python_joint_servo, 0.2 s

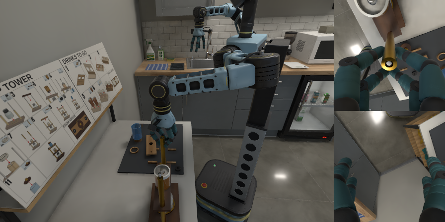R joints 149 43 -121 113 -48 89 147, 378 -160 478, 0 0 -100, 0 100 0, 112, tips 19 -66 131, 19 66 131, -19 66 131, -19 -66 131. L joints 76 135 -87 112 -84 81 -16, 163 596 281, -3 0 -100, 99 12 -3, 10, tips 18 14 130, 19 -13 131, -19 -5 130, -19 5 130. Torso joints 783. Base. Camera -142 1022 719, 49 -71 -50, -84 -55 -3
right.servo_j([2.594, 0.754, -2.113, 1.969, -0.843, 1.545, 2.570])
right.gripper.move(0.112)
right.move_thumb(0.019, -0.066, 0.131)
right.move_index(0.019, 0.066, 0.131)
right.move_middle(-0.019, 0.066, 0.131)
right.move_ring(-0.019, -0.066, 0.131)
left.servo_j([1.324, 2.350, -1.523, 1.951, -1.467, 1.411, -0.286])
left.gripper.move(0.010)
left.move_thumb(0.018, 0.014, 0.130)
left.move_index(0.019, -0.013, 0.131)
left.move_middle(-0.019, -0.005, 0.130)
left.move_ring(-0.019, 0.005, 0.130)
torso.move(0.783)
base.move(0.000, 0.000, 0.000)

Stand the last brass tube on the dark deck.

left.servo_j([1.323, 2.350, -1.545, 1.955, -1.477, 1.387, -0.283])
left.gripper.move(0.000)
left.move_thumb(0.019, -0.003, 0.122)
left.move_index(0.019, 0.016, 0.114)
left.move_middle(-0.019, 0.020, 0.114)
left.move_ring(-0.019, -0.020, 0.114)
